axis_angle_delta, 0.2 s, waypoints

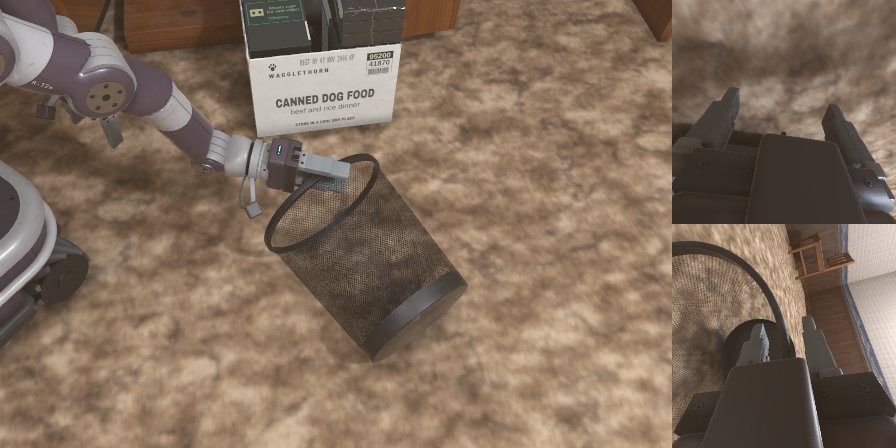R 528 -547 258, 45 -88 -13, -5 -17 98, 40. L 410 -47 154, 0 0 -100, 0 -100 0, 94. Camera -36 -916 1170, 45 30 -84, 58 -82 2

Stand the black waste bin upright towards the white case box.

right position: 0.2 -0.7 -0.2; rotation: 0.68 0.17 0.71 0.2
left position: 0.0 0.0 0.0; rotation: -0.71 -0.70 0.11 0.1
